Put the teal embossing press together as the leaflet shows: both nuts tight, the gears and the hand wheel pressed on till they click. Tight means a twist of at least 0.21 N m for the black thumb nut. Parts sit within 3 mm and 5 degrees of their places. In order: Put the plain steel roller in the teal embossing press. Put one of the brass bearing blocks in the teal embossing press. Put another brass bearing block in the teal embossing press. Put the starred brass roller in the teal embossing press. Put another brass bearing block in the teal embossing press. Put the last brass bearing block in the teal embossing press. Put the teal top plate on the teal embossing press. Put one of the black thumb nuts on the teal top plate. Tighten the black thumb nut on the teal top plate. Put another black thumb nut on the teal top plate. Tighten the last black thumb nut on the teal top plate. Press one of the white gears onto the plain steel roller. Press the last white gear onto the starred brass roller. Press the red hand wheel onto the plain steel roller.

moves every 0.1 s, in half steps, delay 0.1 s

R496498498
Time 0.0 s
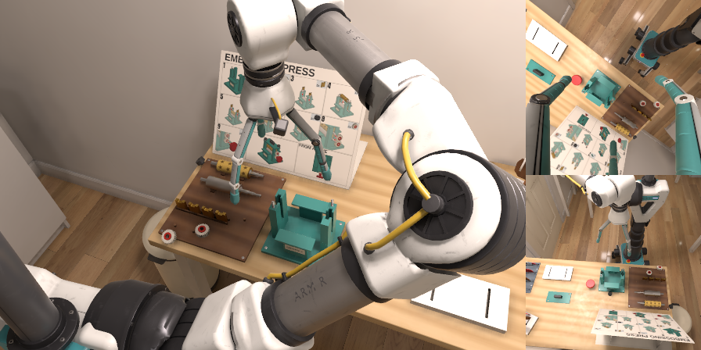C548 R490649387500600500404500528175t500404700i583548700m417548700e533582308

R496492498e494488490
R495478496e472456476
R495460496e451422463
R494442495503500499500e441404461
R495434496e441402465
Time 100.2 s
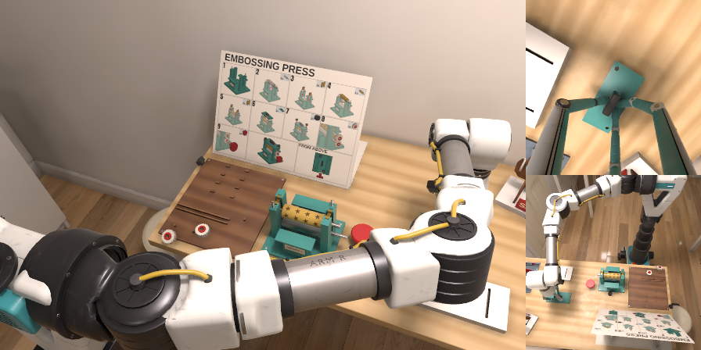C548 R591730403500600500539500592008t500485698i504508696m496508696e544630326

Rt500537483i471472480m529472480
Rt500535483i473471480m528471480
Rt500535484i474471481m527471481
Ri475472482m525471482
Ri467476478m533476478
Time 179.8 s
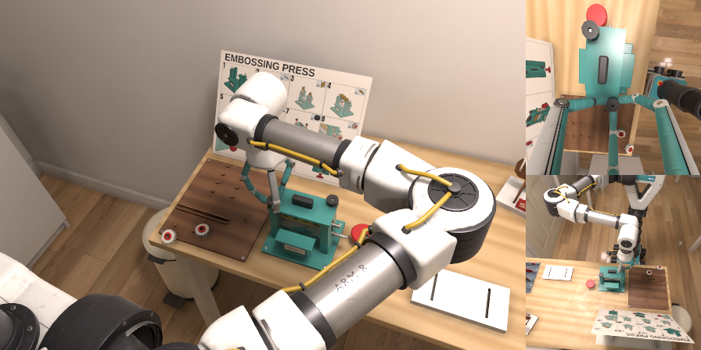C548 R486697404500600500413500451021t500482698i514508698m485508698e545619334

R500498500501646498500
R498500499500646500500t500511497m513489495
R498500499500646500500e501498498
R501500498500646500500
R499498497500646500500e502492496
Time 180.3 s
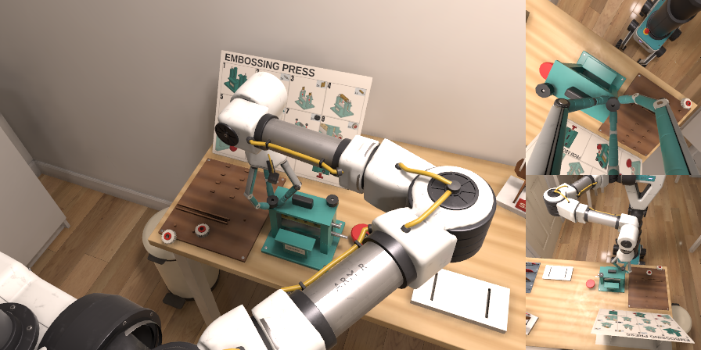C548 R486697404500600500416500554021t500483699i514508698m485509698e545618334

R499500497500646500500
R499500497500648500500
R499500497498648499500e501494498
R499500497498646499500
R497500496500646500500
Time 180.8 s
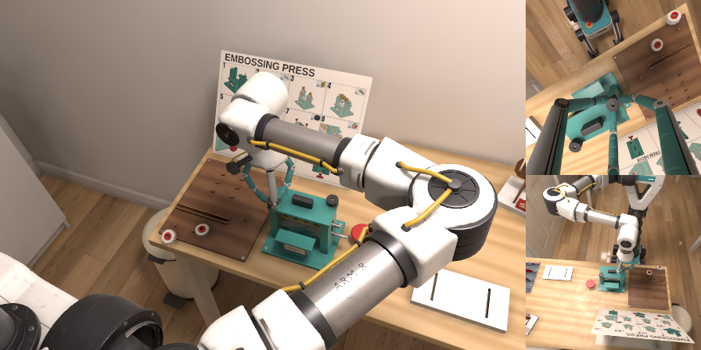C548 R486697404500600500510500600021t500482699i515508698m486508698e545617334

R497500496500646500500e502494496
R497500496500646500500
R496500498500646500500t500512496i485492495
R496500498500646500500
R496500498500646500500
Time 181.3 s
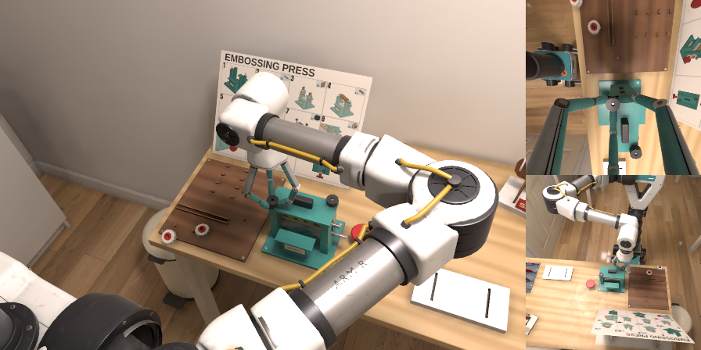C548 R486697404500600500593500538021t500482699i515508698m486508698e545616334

R496500500500638500500t500509497i489494496m509492497e500486500
R496500500500598500500t500503499i496498499m503497499
R496498500500552500500t500499500i501500500m500501500
Rt500499500i501500500m499501500
Rt500498500i502501500m499500500
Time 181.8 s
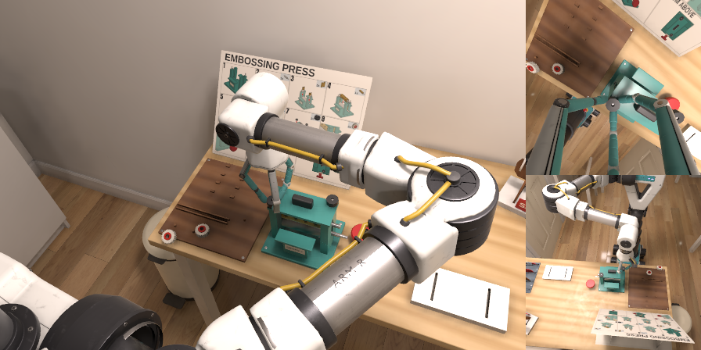C548 R486697404500600500593500464024t500481699i516509698m485510698e544614334

Rt500498500i502501500m498500500
Rt500494500i505503500m495502500
Rt500494500i506504500m492504500
Rt500495501i505503501m494503501
Ri503502501
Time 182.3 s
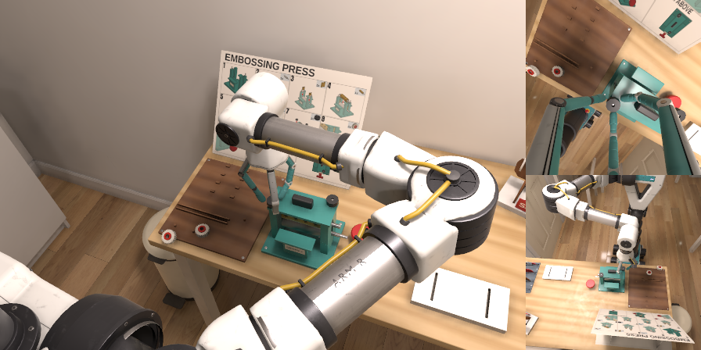C548 R486697404500600500593500463038t500474699i522513698m478513699e544614334

hold
R498492499t500499500
R498488499500492500500
R498488499500452500500
R496492498500404500500
R496496498500368500500
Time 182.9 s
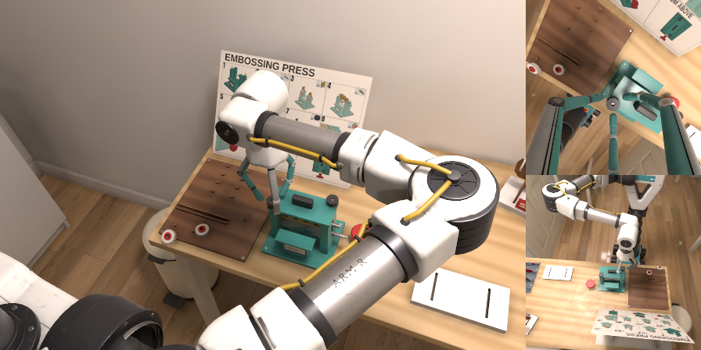C548 R486695404500600500598500478042t500472700i524514699m476514699e544614334

R498496499500354500500e504506495
R498496499500350500500
R498498499501350498500
R496500498500350500500
R496500498500350500500e504508495
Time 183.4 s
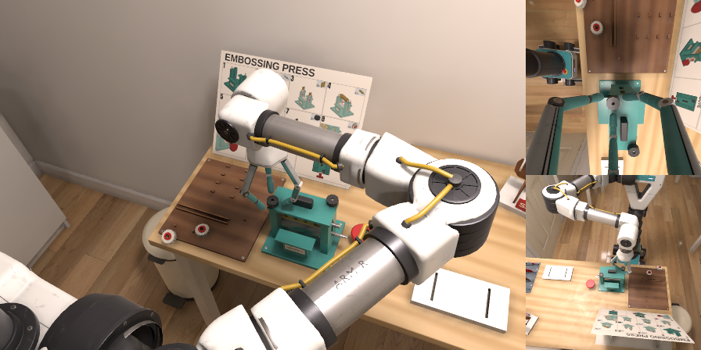C548 R486695404500600500565500576042t500472700i524514699m476514699e545616334

R498498499500350500500
R496496498500350500500
R496498498500350500500e500504500
R497498501500350500500
R497498501500350500500
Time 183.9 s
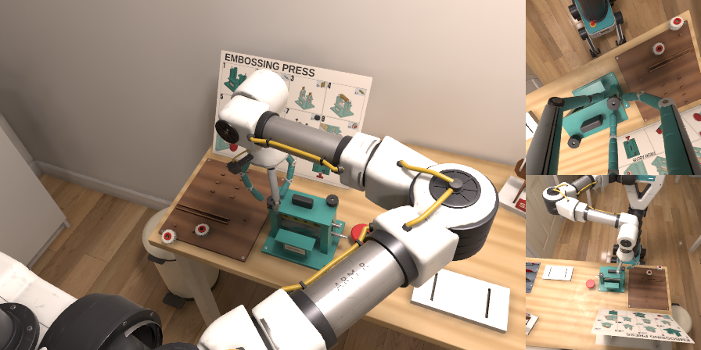C548 R486695404500600500460500592042t500472700i524514699m476514699e545617334

R496498500501350498500
R496498498501350498500e504508495
R496498498500350500500
R498496499500350500500
R498498499500348500500t500503500i498499500m502499500e501502498
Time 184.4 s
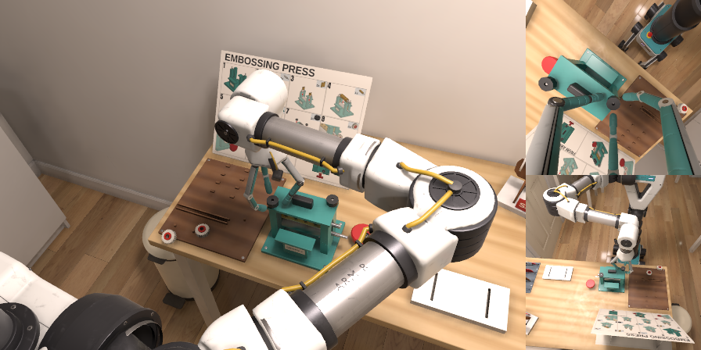C548 R486695404500600500400500504042t500472700i524514699m476514699e545619334

R498498499500348500500t500503499i497498499m503498499
R496498498500350500500t500507498i491495498m509495498
R496498498500350500500t500501500i499500500m501500500
R497498501502350501500t500505499i495497499m505497499e505506494
R498498499502350501500t500499501i503502501m497502501
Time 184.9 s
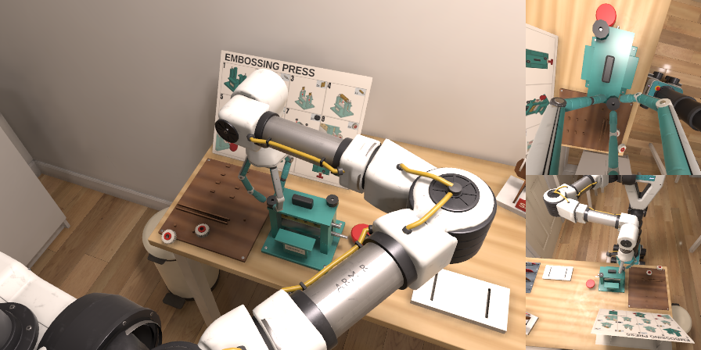C548 R486695404500600499453499412031t500477699i518511698m481511699e545620334

R498498499502350501500t500499501m498501501
R496502498501350498500e504508495
R496508498501358498500
R496506500501398498500
R496502498500446500500
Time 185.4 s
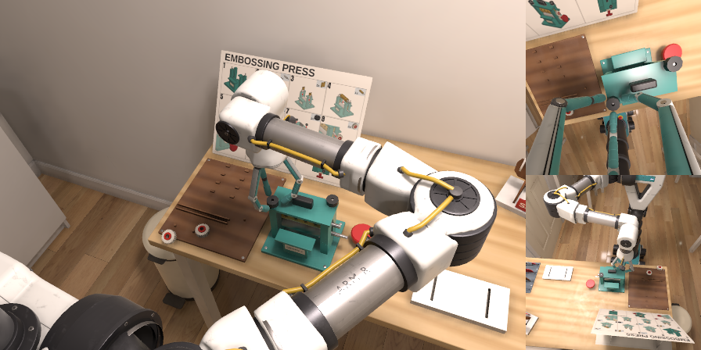C548 R486696404500600500556500417034t500476700i520512699m480512699e545622334

hold
R498498499
hold
hold
Rt500505500i497498500m504498500
hold
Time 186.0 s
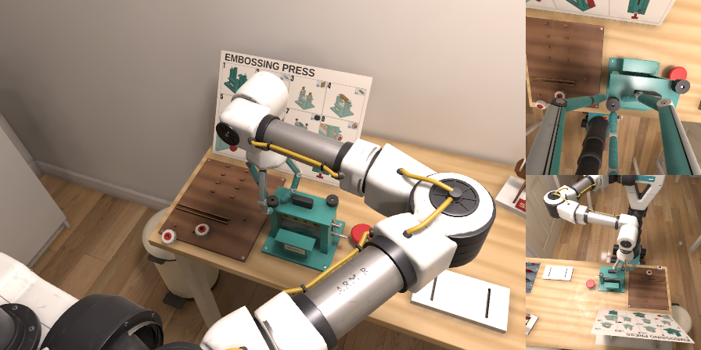C548 R486697404500600500568500426034t500476700i520512699m480512700e545622334

Rt500505500i497498500m504497500
Rt500501500i500499500m501499500
Rt500505498i495497498m506496498
Rt500510496i488493496m513493495
Rt500512496i487493496m514492495
hold
R496498498500526500500m514492495
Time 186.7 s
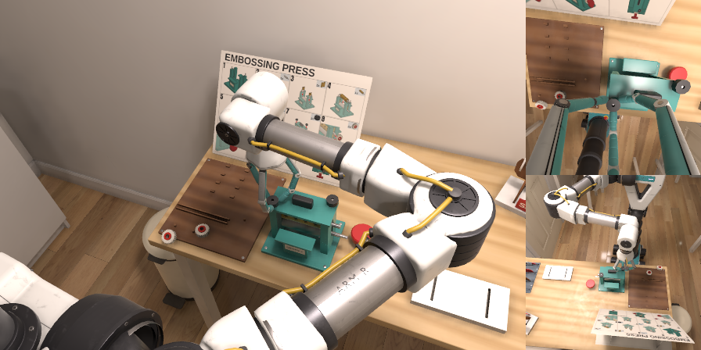C548 R486697404500600500567500426021t500483699i515508698m485509699e545622334

R496498498500574500500e502496496
R498498499500618500500i488494496m513491495
R498498499500640500500t500508498i490496497m510492496
R498498499500648500500i490497497m509492496e501498498
R498498499500650500500t500509497i488496496m511491495
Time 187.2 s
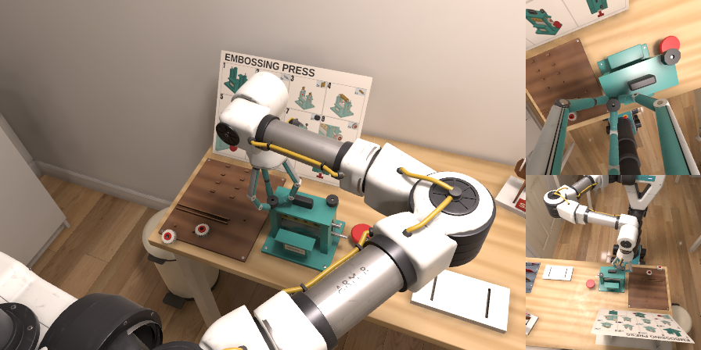C548 R486697404500600500507500400022t500483699i516508698m485509699e545622334

R496498500500652500500t500510497i486495496m513490495e501492498
R496498500500650500500t500512497i485493495m515489494
R496498500498650499500
R496498500500650500500e501494498
R496498500500652500500t500511496
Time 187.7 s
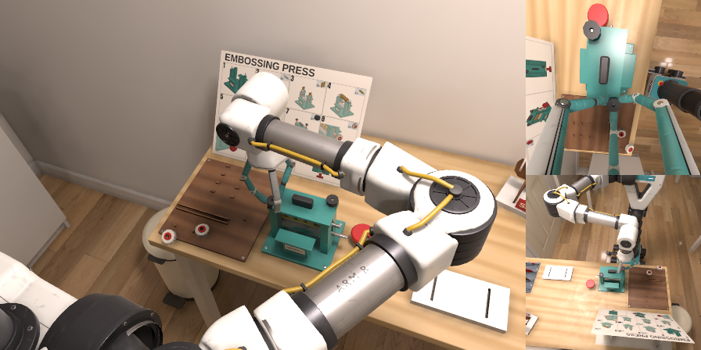C548 R486697404500600500413500450021t500483699i515508698m485509699e545620334

R496498500500652500500
R497498501500650500500
R497498501500650500500i484495494m514488494e501498498
R497498501500650500500
R497498501500650500500e502492496
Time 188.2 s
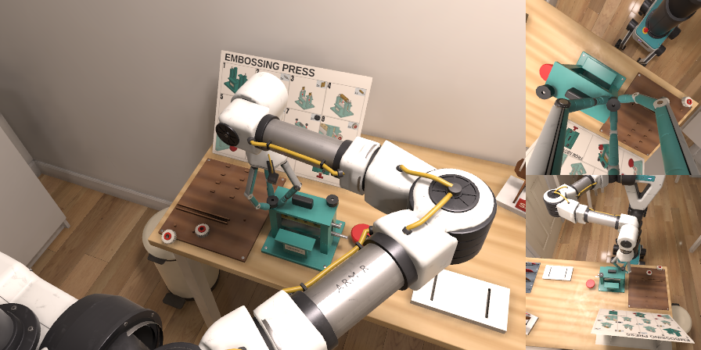C548 R486697404500600500418500557021t500483699i515508698m485509699e545619334

R497498501500650500500
R497498501500652500500
R497498501500652500500e501498498
R500498500500652500500
R498498499500650500500e502494496
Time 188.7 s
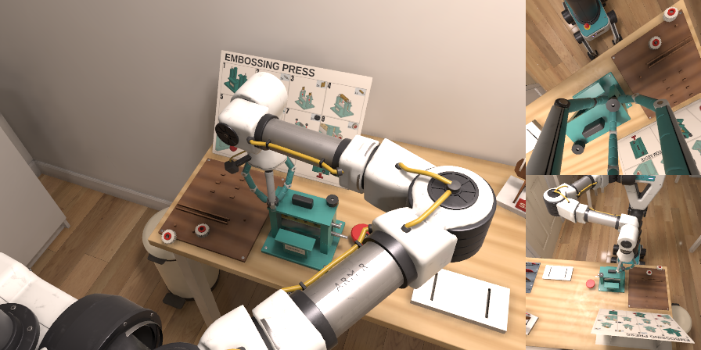C548 R486697404500600500515500599021t500483699i515508698m485508699e545618335

R498498499500650500500
R498498499500650500500
R498498499500650500500e503490495
R498498499500650500500
R498498499500650500500
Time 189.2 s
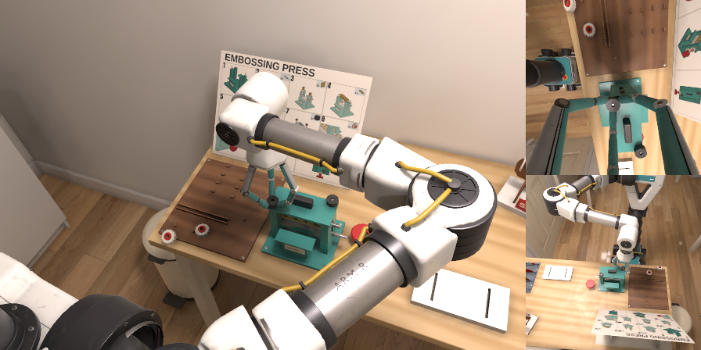C548 R486697404500600500596500529021t500483699i514508698m485508699e545617334

R498498499500624500500t500506499i493497498m507495498
R498498499500578500500t500499500i500499500m501500500
Ri501500500m499500500
Rt500499500i501501500m499500500
Rt500498500i501502500m498500500
